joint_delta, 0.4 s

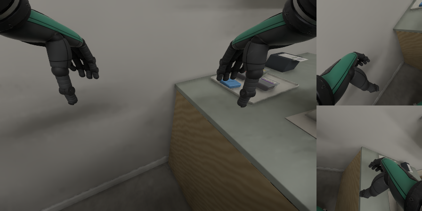R joints 120 59 -64 129 84 -103 68, 442 -159 1036, 0 0 -100, 100 -1 0, 83, tips 15 -2 124, 21 96 125, 4 96 125, -13 96 122, -28 97 106. L joints 116 58 -59 129 83 -104 66, 446 163 1039, 0 0 -100, -100 0 0, 83, tips 15 2 125, 21 -96 126, 4 -96 125, -13 -96 121, -28 -97 106. Torso joints 131. Base. Head 0 24. Camera 217 0 1172, 76 0 -65, 0 -100 0

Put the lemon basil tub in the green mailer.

R493504496490489509485501t500500500i500500500m500500500r500499500 L500499500500500500501499t500500500i500501500m500501500r500500500l500500500 B500500500
